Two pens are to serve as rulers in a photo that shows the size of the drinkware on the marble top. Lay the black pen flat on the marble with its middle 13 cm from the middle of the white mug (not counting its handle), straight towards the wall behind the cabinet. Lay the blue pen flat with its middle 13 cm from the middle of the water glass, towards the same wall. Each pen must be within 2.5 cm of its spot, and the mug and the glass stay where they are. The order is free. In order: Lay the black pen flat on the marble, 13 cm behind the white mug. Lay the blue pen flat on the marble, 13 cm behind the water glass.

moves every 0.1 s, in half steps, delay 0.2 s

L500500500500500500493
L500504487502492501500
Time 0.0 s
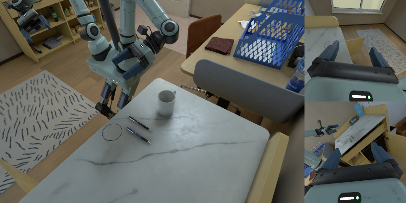C549 R365604443559524423421539453094e373568547 L464607377418537456453502588094e471563462

L504510465504480499494
L506514447507468498500
L508518437508460496494
L511520434510456497500
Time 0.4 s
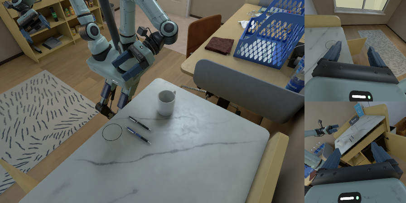C549 R365604443558524423421539453094e373568547 L464607374421537452448501586081e471563462

L510522436510454495493
L511524438510454495500
L512524443511452493493
L512526447513452494500
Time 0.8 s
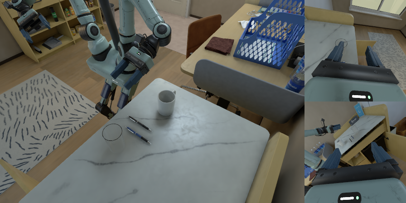C549 R365604443558525423421539453094e373568547 L466611364435542436429498571068e469563463

L513526452513452494494
L511530457513454494500
L511534464511454493493
L511536470511454493500
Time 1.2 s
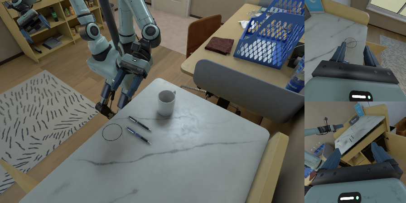C549 R365604443558525423421539453094e373568547 L467614356453548426415497552055e467563464

L511540476510454495493
L508544484510452495500
L507546492508452496494e467500497
L504550499507452498500
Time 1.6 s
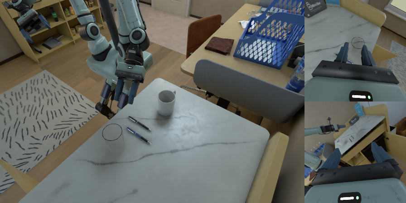C549 R365604443558525423421539453094e373568547 L469621350477555419403497525041e464562464

L504554508505454498500
L501558515504454499500
L499560525503452499500
L499560532502452501500e526502492
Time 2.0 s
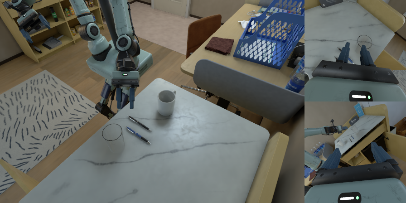C549 R365604443558525423421539453094e373568547 L470630350500558419400498498035e459562464

L498558535500452500500
L499556538500452500500
L499552540500452500500
L497548539500452500500
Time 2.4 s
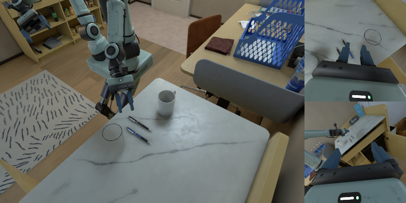C549 R365604443558525423421539453094e373568547 L470639354522559422404497472035e461563463

L497546539502454501500
L497540537504454501500
L499536538504452499500
L498532535506452500500
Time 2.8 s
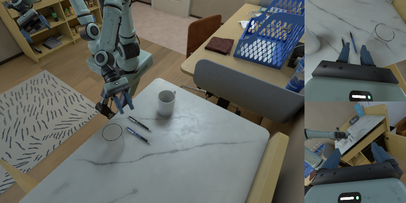C549 R365604443558525423421539453094e373568547 L469647361541559431415497447035e464564456

L499528534506452500500
L499520527506462500500
L498512516
hold
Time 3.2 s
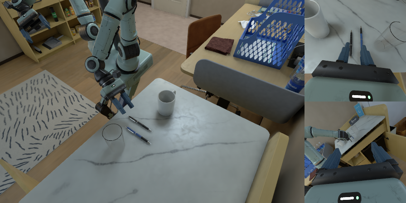C549 R365604443558525423421539453094e373568547 L469652366558561446432499426035e469567445

hold
hold
L505502498
L526520482
L550538467
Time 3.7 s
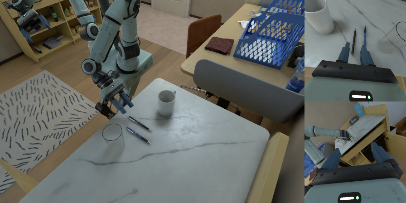C549 R365604443558524423421539453094e373568547 L469653368561562451437500422035e472569439

L562554458
L560558458
L543552469
L528540480
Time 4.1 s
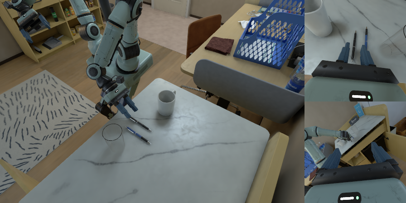C549 R365604443559524423421539453094e373568547 L475658364561562451437500422035e475572435

L514526490
hold
hold
hold
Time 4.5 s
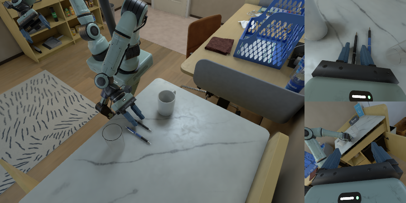C549 R365604443558525423421539453094e373568547 L481665360561562451437500422035e479576429

hold
L500500500500500500465
hold
hold
hold
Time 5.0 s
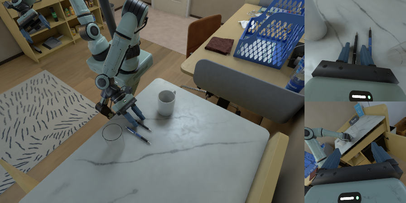C549 R365604443559524423421539453094e373568547 L481666359561562451437500422035e479577428

hold
hold
L500492500
L500478500
L500456500
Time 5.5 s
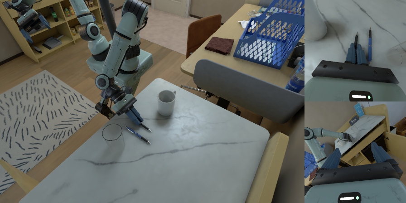C549 R365604443559524423421539453094e373568547 L481666359561562451437500422008e479577428

L500436500
L498436499
L498456499
hold
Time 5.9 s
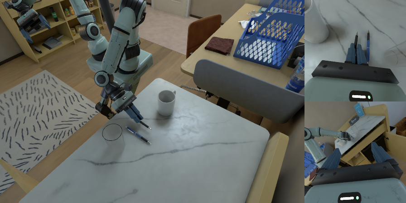C549 R365604443559525423421539453094e373568547 L481662359561562451437500422008e476573433

L500494500
hold
hold
L515486488500512500500
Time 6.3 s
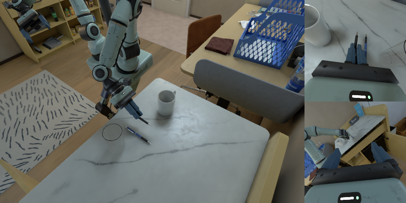C549 R365604443559525423421539453094e373568547 L481655359561562451437500422008e474570438

L530472475500524500500
L551458465498534499500e454470564
L562452463498540499500e450472563
L573448462498544499500
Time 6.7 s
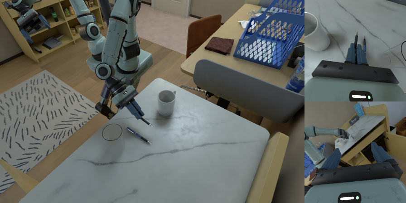C549 R365604443559525423421539453094e373568547 L484652357557562446432500427008e472569441

L582448461500546500500
L592450463497548501500
L598456465497548501500
L592466475499542502500
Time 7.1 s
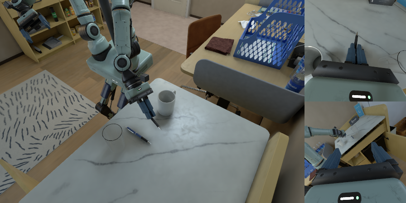C549 R365604443559524423421539453094e373568547 L496644351543561434416500446008e465565450

L581476482500538500500
L572482488500534500500
L578490490498536499500
L587494493498540499500
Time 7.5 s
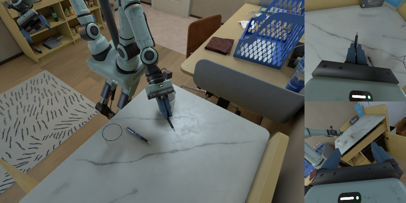C549 R365604443559524423421539452094e373568547 L510639347525562425406499467008e469565450

L591506501498546499500
L588518510498548499500
L577536523498550499500
L565550532500548500500
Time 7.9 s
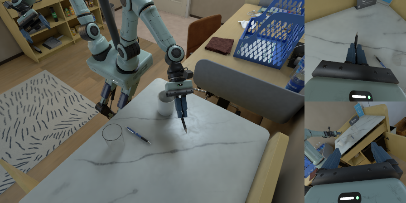C549 R365604443559524423421539452094e373568547 L524639346508561421401499490008e477568445

L547566540500548500500
L531580545500544500500
L514586545500538500500
L503584539500530500500
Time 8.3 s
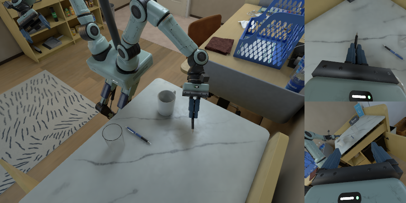C549 R365604443559524423421539453094e373568547 L535647351486561422401499517008e488575436

L496572530500522500500
L493560521501514498500
L491546514
L493536508
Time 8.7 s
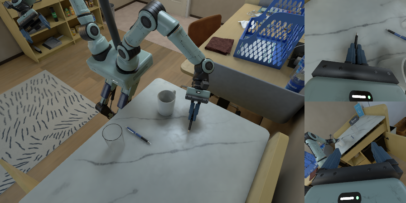C549 R365604443559524423421539453094e373568547 L535660357473561425406500533008e496581431

L494524504
hold
hold
hold
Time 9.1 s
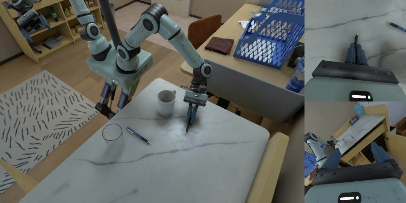C549 R365604443559524423421539453094e373568547 L534666358472561426406500535008e498584430

L500502500500502500528
hold
hold
hold
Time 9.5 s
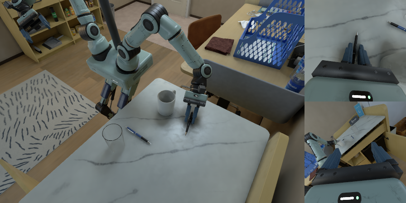C549 R365604443559524423421539453094e373568547 L534666358472561426407500536034e499584429

L501498498
L503480497502496501500
L508458494503494499500
L506426489508488496500
L499404485512480496500
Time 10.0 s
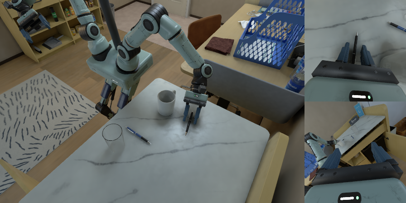C549 R365604443559525423421539453094e373568547 L535665358472561426406500535036e499584429

L476396479515472495500
L451402476513462494500
L421424476508458494500
L400446477504454495500
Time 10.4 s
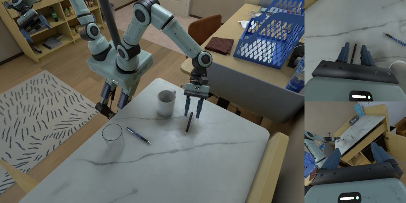C549 R365604443558525423421539453094e373568547 L533650356482567428403500524036e491577434

L387468479499454497500e419458571
L380486480494454498500e428468564
L382500486490454499500
L384510491490456499500
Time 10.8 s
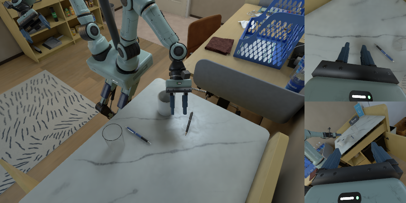C549 R365604443558525423421539453094e373568547 L517642351502568427400502499036e477568446

L394518498490460499500e495492532
L406522502492464499500e515496518
L413526505492466499500
L413530507492466499500
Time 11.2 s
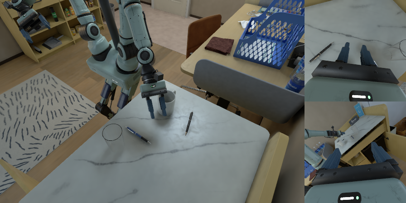C549 R365604443559525423421539453094e373568547 L499643350521564426403502475036e469565453

L411532511492464497500
L412534513492464497500
L422534517494466498500
L432534518496468501500
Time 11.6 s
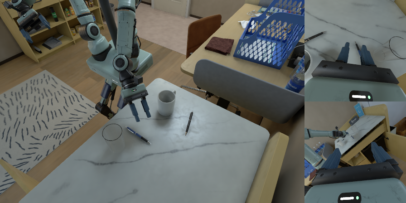C549 R365604443558524423421539453094e373568547 L484648351535561429410501456036e473565451

L450528516498476499500
L469518510498484499500
hold
hold
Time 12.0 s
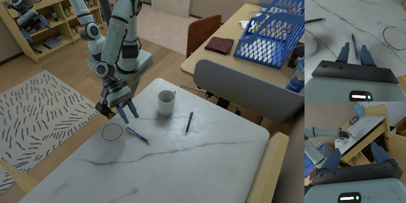C549 R365604443558525423421539453094e373568547 L473653354547559434419500442036e474568442

hold
hold
L516518480
L529538459
L540554448
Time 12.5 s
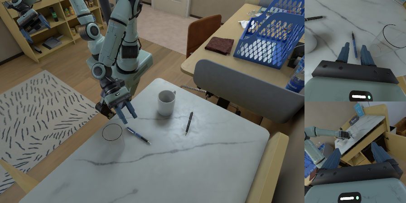C549 R365604443558524423421539453094e373568547 L472654354549558435420500440036e474570439

L536558451
L527548465
L519538477
L508524488
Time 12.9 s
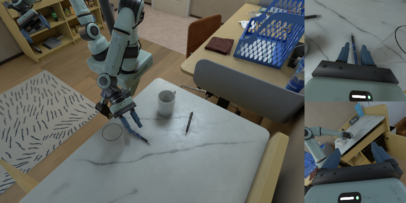C549 R365604443558525423421539453094e373568547 L478662346549559435420500440036e475574431

L504514495
hold
hold
hold
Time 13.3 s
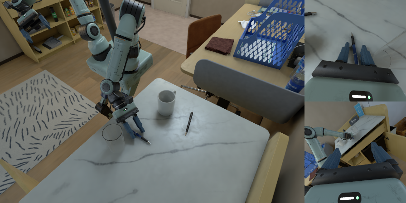C549 R365604443558525423421539453094e373568547 L480666344549558435420500440036e477577427

L500500500500500500464
hold
hold
hold
L500498500
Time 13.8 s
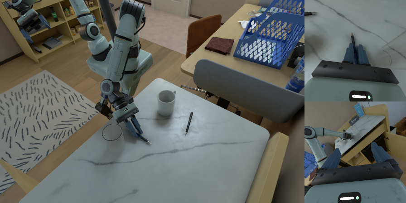C549 R365604443559524423421539453094e373568547 L480666344549558435420500440009e477577427

L500484500
L500468500
L500444500
L500432500
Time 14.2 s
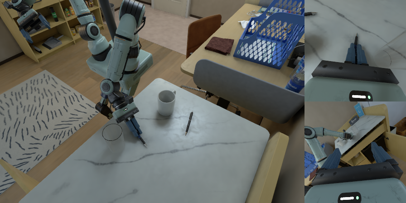C549 R365604443559525423421539453094e373568547 L480666344549558435420500440009e477577427

L500444500
L500468500
hold
hold
